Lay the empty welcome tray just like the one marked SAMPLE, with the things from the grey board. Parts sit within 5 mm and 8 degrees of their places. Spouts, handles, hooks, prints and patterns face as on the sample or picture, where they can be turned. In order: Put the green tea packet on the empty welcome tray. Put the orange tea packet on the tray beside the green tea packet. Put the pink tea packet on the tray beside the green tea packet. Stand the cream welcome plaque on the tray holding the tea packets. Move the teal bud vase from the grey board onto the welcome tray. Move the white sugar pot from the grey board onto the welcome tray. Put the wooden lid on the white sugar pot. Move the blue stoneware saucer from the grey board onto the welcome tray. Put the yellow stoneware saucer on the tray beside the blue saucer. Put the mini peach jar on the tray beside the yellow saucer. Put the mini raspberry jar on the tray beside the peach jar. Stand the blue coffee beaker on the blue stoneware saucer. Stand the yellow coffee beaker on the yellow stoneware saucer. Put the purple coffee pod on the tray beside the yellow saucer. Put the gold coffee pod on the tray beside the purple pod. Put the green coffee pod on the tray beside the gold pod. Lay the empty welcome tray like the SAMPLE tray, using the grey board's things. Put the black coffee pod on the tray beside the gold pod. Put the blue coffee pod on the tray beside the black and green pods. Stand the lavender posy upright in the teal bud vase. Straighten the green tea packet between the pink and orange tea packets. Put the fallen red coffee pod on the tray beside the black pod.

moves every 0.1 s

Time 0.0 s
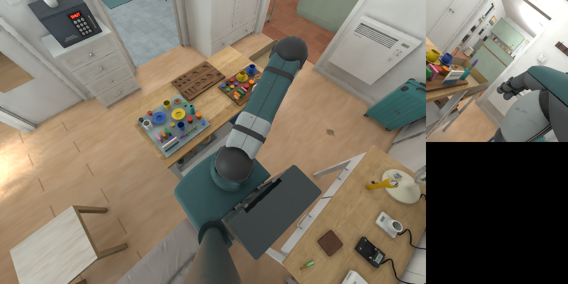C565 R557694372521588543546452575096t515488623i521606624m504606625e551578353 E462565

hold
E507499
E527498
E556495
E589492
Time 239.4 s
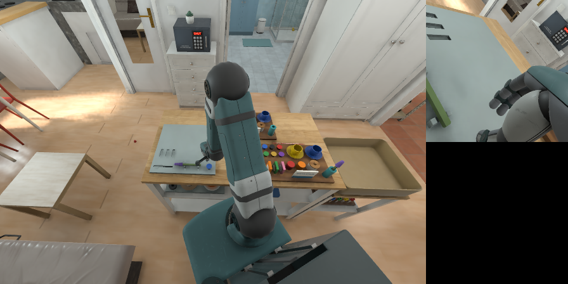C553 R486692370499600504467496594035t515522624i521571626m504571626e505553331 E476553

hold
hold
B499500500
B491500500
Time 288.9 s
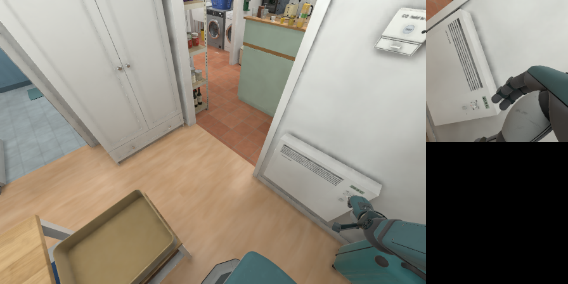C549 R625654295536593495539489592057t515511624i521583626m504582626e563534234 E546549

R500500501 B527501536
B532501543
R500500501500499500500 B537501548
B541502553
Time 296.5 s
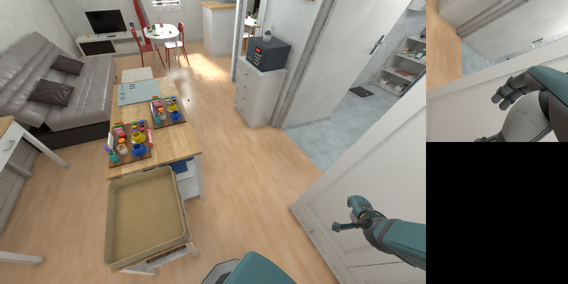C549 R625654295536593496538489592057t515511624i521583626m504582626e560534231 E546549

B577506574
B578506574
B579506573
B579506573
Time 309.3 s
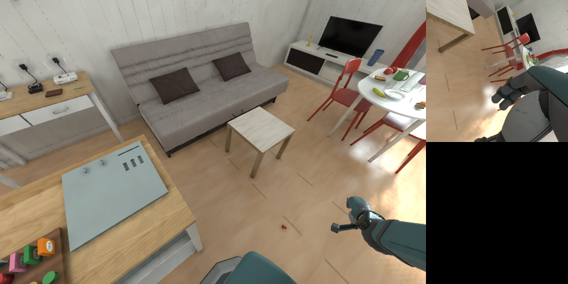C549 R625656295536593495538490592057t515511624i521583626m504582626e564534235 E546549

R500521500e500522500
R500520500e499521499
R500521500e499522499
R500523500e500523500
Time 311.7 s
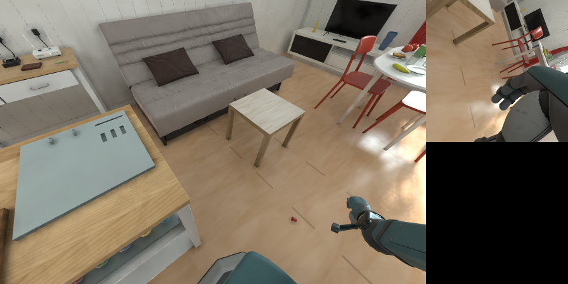C549 R625656295536593495538490592057t515511624i521583626m504582626e564534235 E546549

R500515500e495520495
R500512500e496516496
R500508500e499510499
R501505500e501504501
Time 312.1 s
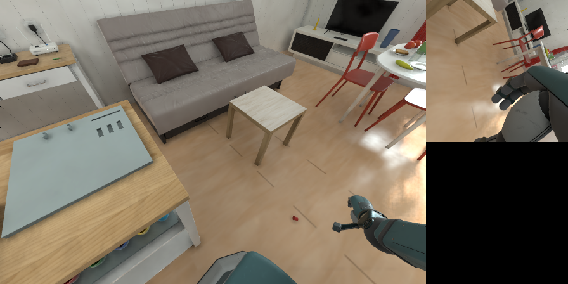C549 R625654295536593495538490592057t515511624i521583626m504582626e562534234 E546549

hold
hold
hold
R500502500
R500507500e500507500
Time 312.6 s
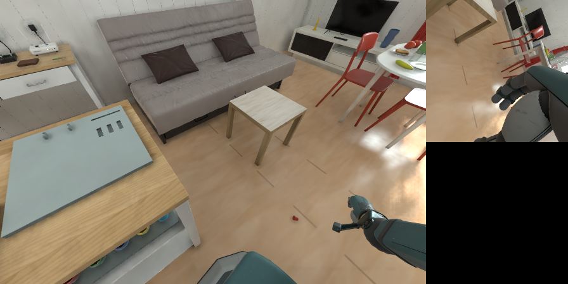C549 R625654295536593495538490592057t515511624i521583626m504582626e563534234 E546549

R500515500e500515500
R500523500e501522501
R500528500e504524504
R500527500e503524503
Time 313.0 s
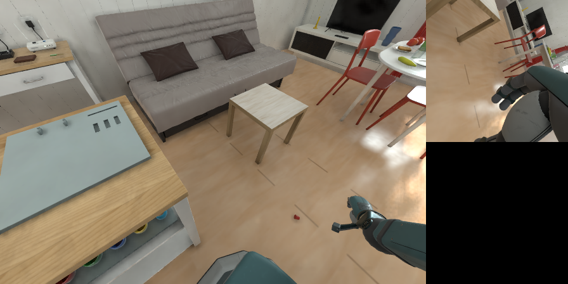C549 R625655295536593495538490592057t515511624i521583626m504582626e564535235 E546549

R500525500e502523501
R500523499e500523500
R500522499e499522499
R500521500e499522499
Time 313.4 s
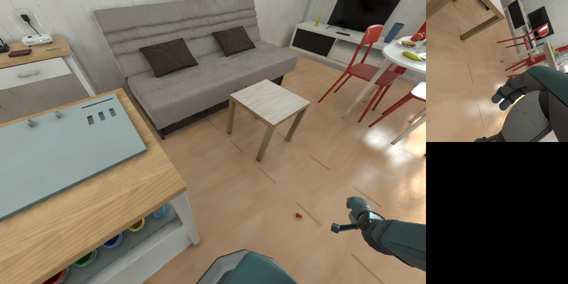C549 R625656294536593495538490592057t515511624i521583626m504582626e564535235 E546549

R500521500e499522499
R500518500e496521496
R500510500e495515495
hold
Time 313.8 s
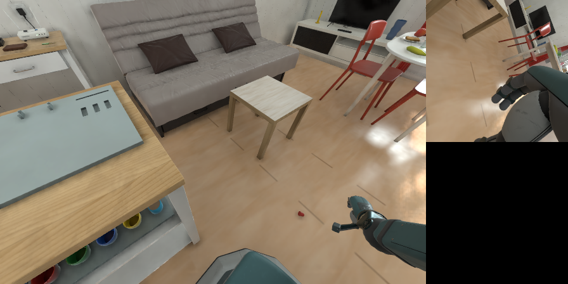C549 R625654294536593495538490592057t515511624i521583626m504582626e563534234 E546549

hold
hold
hold
R500502500t500501500i500499500m500498500
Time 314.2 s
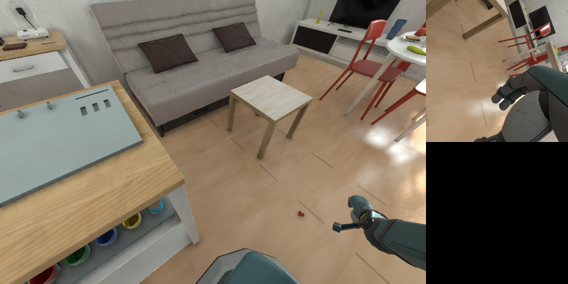C549 R625654295536593495538490592057t515511624i521583626m504582626e562534234 E546549

R501508503t500505500i500495500m500495500
R502517507500499500500m500495500
R504530513499498500500t500505500i500495500m500495500
R505542519499497501500t500499500i500499500m500499500
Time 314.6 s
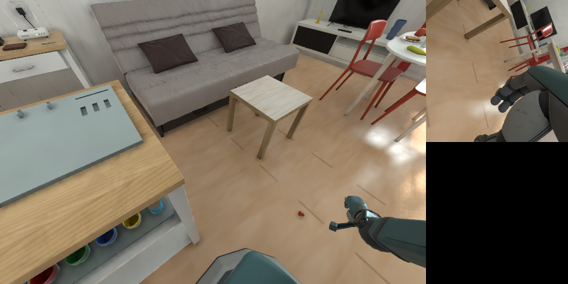C549 R626660297536593495537490592047t515515624i521578626m504577626e568537240 E546549

R505550522499497501500t500502500i500498500m500499500
R505552523500497501500t500503500i500498500m500499500
R505552524500497500500t500503500
R505553524500497500500
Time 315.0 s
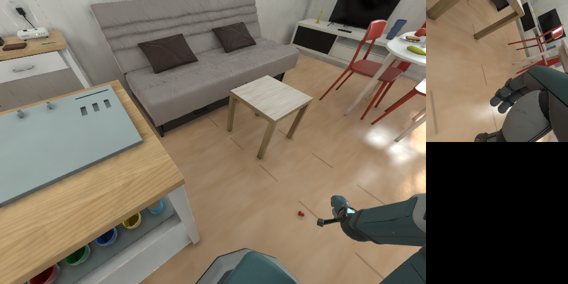C549 R628681306535593495534492594043t515518624i521576626m504576626e584550259 E546549

R505553524500497501500
R505553524500498501500
R505553524500498501500
R505552524500497500500
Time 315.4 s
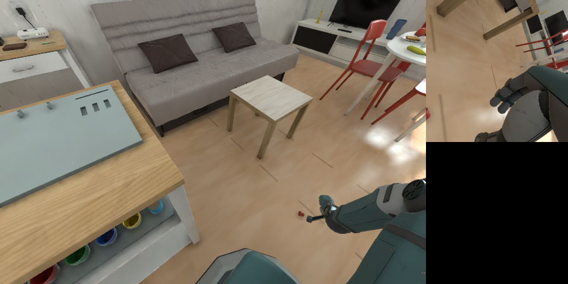C549 R631703316534594496531493595043t515518624i521575626m504576625e594569273 E546549

R505552524500497500500
R506552524500498500500
R506552524499498501500
R505553525499498501500
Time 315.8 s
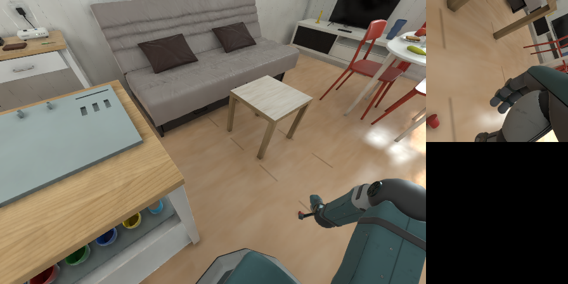C549 R633725325534594496528494596043t515518624i521575626m504576625e599590283 E546549

R505553523500498500500
R506552520
R507548515500499500500
R507543511
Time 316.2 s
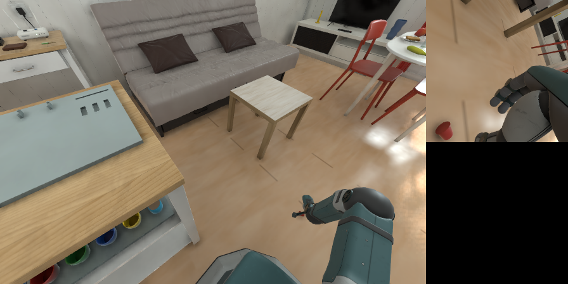C549 R636746333533594496526495597043t515518624i521575626m504576625e600612287 E546549

R508539507500500500500
R508537504500501500500
R507531501
R505523500501501500500
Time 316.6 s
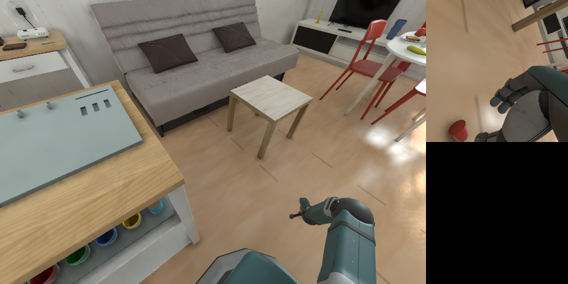C549 R639761335533594495527496596043t515518624i521575626m504576625e600628286 E546549

R503512500
hold
hold
R501499500500500500500
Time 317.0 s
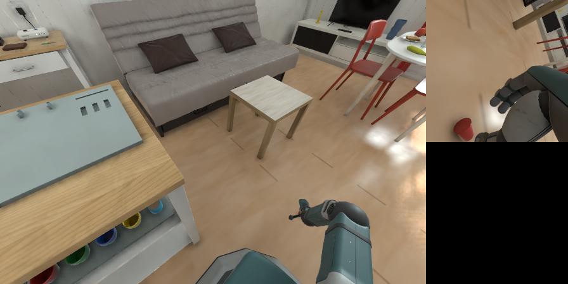C549 R640764335533594495527495596043t515518624i521575626m504576625e600632286 E546549

hold
R501501500
R501506501
R503512501499500501500
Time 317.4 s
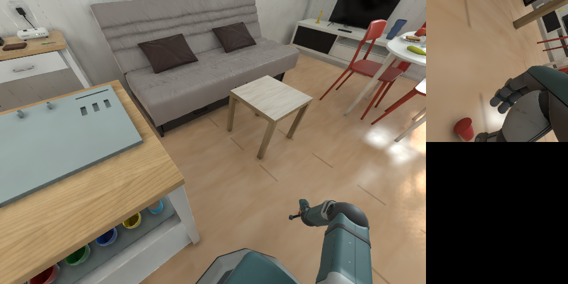C549 R641766335533594495527495596043t515518624i521575626m504576625e600633286 E546549

R505518501
R507522501499501501500
R506521501499501501500
R505518500499501501500
